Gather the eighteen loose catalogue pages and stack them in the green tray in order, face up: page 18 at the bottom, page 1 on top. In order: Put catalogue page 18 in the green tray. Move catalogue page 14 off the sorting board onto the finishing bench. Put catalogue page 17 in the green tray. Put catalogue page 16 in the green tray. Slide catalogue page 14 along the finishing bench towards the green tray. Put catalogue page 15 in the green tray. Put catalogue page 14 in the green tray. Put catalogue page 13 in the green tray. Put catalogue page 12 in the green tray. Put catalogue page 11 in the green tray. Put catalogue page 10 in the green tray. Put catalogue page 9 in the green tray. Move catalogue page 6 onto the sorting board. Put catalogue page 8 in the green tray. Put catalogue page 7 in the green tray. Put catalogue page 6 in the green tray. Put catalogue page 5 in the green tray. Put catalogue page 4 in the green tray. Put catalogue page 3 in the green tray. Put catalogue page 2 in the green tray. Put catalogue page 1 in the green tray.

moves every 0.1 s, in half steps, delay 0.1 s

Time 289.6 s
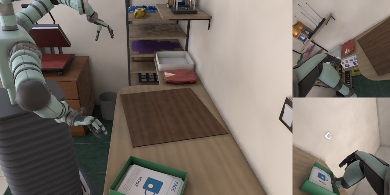C530 R454646431567570475555430454022t513515604i513563606m506537562e416584398 L436593585500600500416500445081t513510603i518411604m503410605e360542621

hold
hold
hold
hold
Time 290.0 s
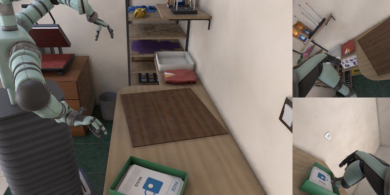C530 R454646431567570475555430454022t513515604i513563606m506537562e416584398 L436593585500600500416500445081t513510603i518411604m503410605e360542621

hold
hold
hold
hold
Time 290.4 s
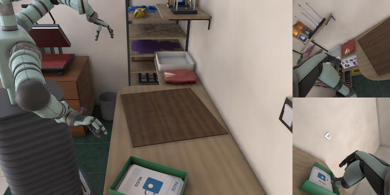C530 R454646431567570475555430454022t513515604i513563606m506537562e416584398 L436593585500600500416500445081t513510603i518411604m503410605e360542621

done
